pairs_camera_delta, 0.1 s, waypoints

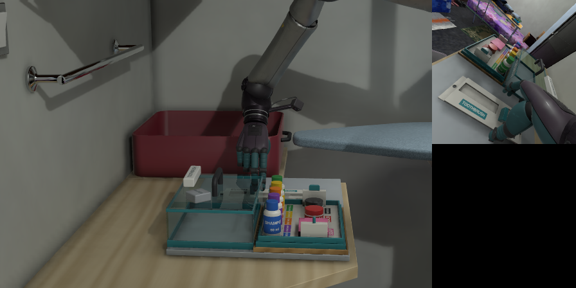R 108 86 1746, 2 97 22, -13 22 -97, 88, tips 15 -4 125, 24 99 125, 6 99 125, -10 40 66, -22 39 59. Base. Camera 541, -2 -97 -23

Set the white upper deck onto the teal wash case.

position x=+0 y=+23 z=+6 rotation rx=+0.0 ry=+0.0 rz=+0.1 grip=-7 thumb thumb_x=+0 thumb_y=+3 thumb_z=+0 index index_x=+0 index_y=-4 index_z=+0 middle middle_x=+0 middle_y=-5 middle_z=+0 ring ring_x=+0 ring_y=+0 ring_z=+0 little little_x=+0 little_y=+0 little_z=+0 | base forward=+0 left=+1 turn_left=+0.0
